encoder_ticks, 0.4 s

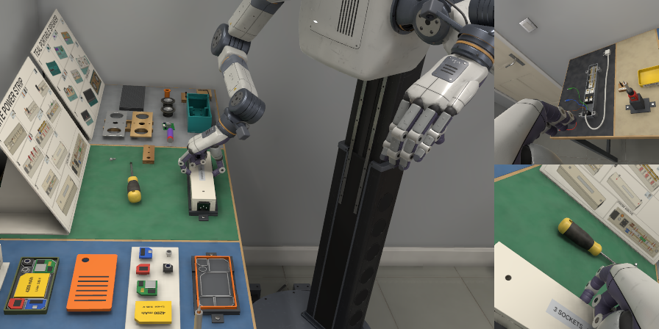R joints -2 41 -58 120 -18 -87 98, 323 -198 40, 0 1 -100, 85 -53 0, 35, tips 15 13 113, 15 80 112, 6 45 63, -10 42 56, -22 42 51. L joints -9 75 41 120 78 -89 19, 428 455 466, 0 0 -100, -100 0 0, 96, tips 15 12 123, 21 -106 124, 4 -106 125, -13 -107 122, -28 -104 102. Torso joints 879. Base. Camera 1131 881 846, -58 -65 -49, -78 62 10
2030,2512,1393,3412,1848,1061,3158,35,15,13,113,15,80,112,6,45,63,-10,42,56,-22,42,51,1941,2900,2511,3408,2932,1032,2266,96,15,12,123,21,-106,124,4,-106,125,-13,-107,122,-28,-104,102,879,0,0,2048

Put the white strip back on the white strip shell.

2030,2513,1393,3412,1849,1061,3158,41,14,7,121,15,84,121,6,45,64,-10,42,57,-21,41,51,1941,2900,2510,3408,2932,1032,2266,96,15,12,123,21,-106,124,4,-106,125,-13,-107,122,-28,-104,102,879,0,0,2048
